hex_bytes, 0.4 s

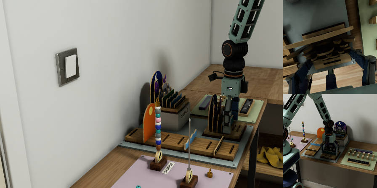R 310 529 1188, 0 100 0, 44 0 90, 119. Camera 561, -1 32 95, 100 3 0

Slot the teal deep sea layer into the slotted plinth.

8028018037F88037FF0F5
